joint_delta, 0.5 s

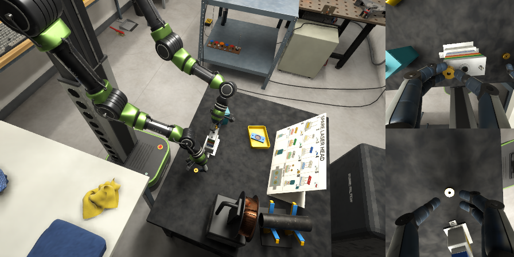R joints -7 12 60 -22 -39 -144, 573 -185 62, -3 0 -100, -96 26 3, 36, tips 0 -27 146, 12 26 146, -12 26 146. L joints -14 29 54 38 -82 86, 603 27 163, 2 4 -100, -21 -98 -4, 13, tips 0 16 144, 12 -13 145, -12 -15 145. Torso joints 843. Base. Camera 664 -604 1054, -16 53 -83, 94 34 4

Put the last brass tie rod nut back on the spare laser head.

R500500500500500500501t500500500i500500500m500500500 L488606316403332109487t500477489i500515493m500518492 B500500500
